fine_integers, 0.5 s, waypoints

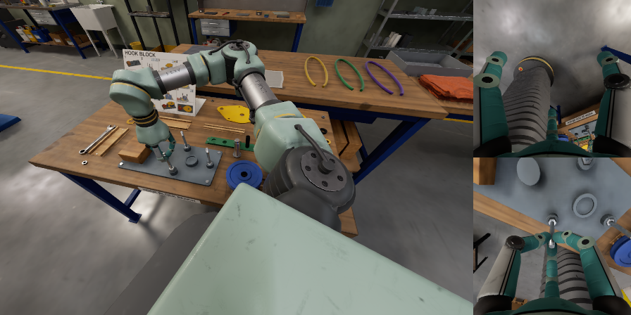R 473 -242 937, 1 0 -100, -96 -29 -1, 4, tips 0 -10 145, 8 5 144, -9 5 145. L 415 410 1054, 0 0 -100, 98 17 0, 142, tips 0 82 147, 71 -41 147, -71 -41 147. Base. Head -58 50. Camera 66 -65 1361, 34 -55 -77, -85 -53 0
47321,-24150,93701,-25112,18717,-147,433,0,-1045,14474,837,456,14446,-923,504,14459,41476,41034,105411,20195,24048,28,14210,0,8202,14656,7110,-4105,14652,-7109,-4104,14653,0,0,0,-10136,8711

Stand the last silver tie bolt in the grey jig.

47270,-24185,92557,-25221,18529,-171,0,0,58,13868,-622,-357,13460,500,-366,13552,41507,41047,105394,20306,24001,64,14210,0,8202,14656,7110,-4105,14652,-7109,-4103,14653,4,-27,5,-10116,8708
